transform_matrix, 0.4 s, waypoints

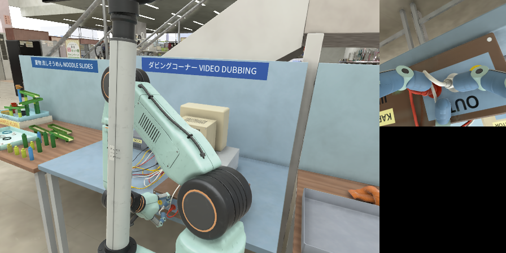R 238 284 47, 79 -17 -59, 58 53 62, 26, tips 0 -22 132, 18 10 132, -17 10 132. Base. Camera -411 -118 622, 87 40 -29, 43 -90 4
matrix: -0.210 0.580 0.787 0.238 0.834 0.527 -0.166 0.284 -0.511 0.621 -0.594 0.047; gripper: 0.026; thumb: 0.000 -0.022 0.132; index: 0.018 0.010 0.132; middle: -0.017 0.010 0.132
base: 0.000 0.000 0.000

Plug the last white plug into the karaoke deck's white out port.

matrix: -0.139 0.775 0.616 0.226 0.912 0.343 -0.226 0.279 -0.387 0.531 -0.754 0.084; gripper: 0.025; thumb: 0.000 -0.021 0.133; index: 0.018 0.010 0.133; middle: -0.018 0.010 0.132
